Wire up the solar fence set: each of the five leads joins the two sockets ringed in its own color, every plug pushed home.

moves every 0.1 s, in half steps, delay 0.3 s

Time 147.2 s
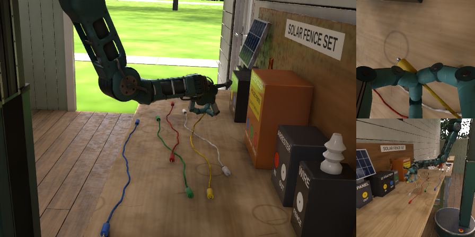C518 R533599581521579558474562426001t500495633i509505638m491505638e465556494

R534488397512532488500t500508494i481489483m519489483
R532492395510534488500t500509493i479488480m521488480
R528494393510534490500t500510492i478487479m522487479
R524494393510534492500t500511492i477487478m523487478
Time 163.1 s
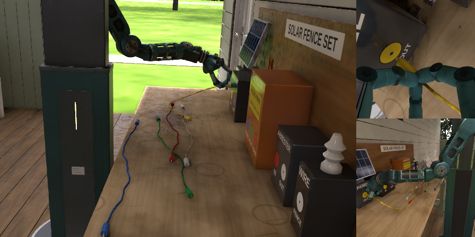C518 R561597672556583499417556502000t500495634i509505639m491505639e453552646

R514500501
R514500501500498498500t500509493i480488481m520488481
R514498501t500510492i478487479m522487479
R512498499t500512490i476486476m524486476
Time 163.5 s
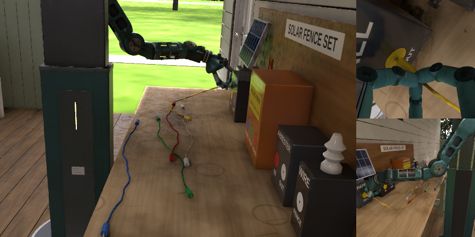C518 R563597672555583499417555502000t500495634i509505639m491505639e456550646

Ri475486475m525486475
hold
hold
R514498501500502496500
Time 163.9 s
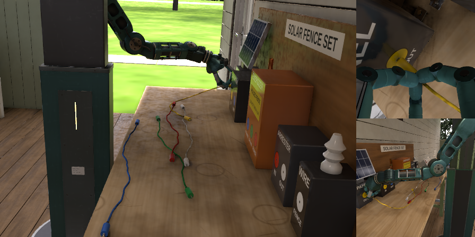C518 R564597672556583500417556501000t500495634i509505639m491505639e457550647

R520498499501500492500
R524498502501500492500
R524498500
R522496501
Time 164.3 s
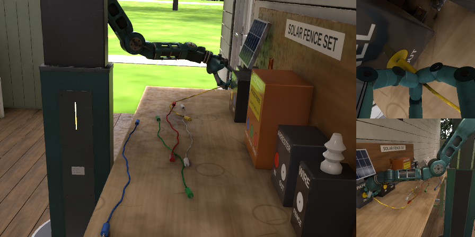C518 R564597672557582499418557501000t500496634i509505639m491505639e457550647

hold
hold
R528496500
R532496500
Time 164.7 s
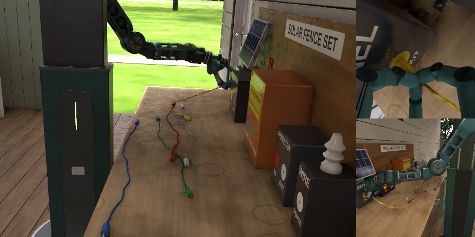C518 R565597672559581499419559501000t500496634i509505639m491505639e458549647

R534496500
hold
hold
R516498501
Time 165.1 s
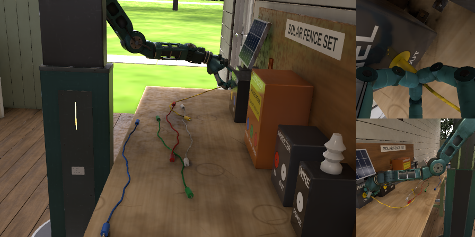C518 R565597672558581499419558501000t500496633i509505639m491505639e459549647

R504500502500500500500i476486476m524486476
R500502502t500507494i482489482m518489482
Rt500497499i494497492m506497492
Rt500490502i503502497m497502497
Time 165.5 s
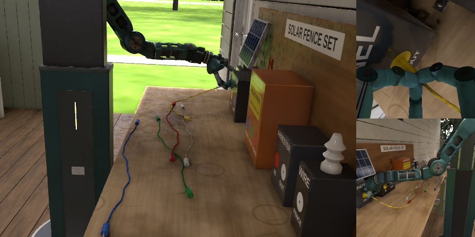C518 R565597672559581499419559502000t500496634i509505639m491505639e458549647

Rt500490503i505503498m495503498
Rt500490504i505503499m495503499
R500502500t500493503
Rt500496502i501501500m499501500
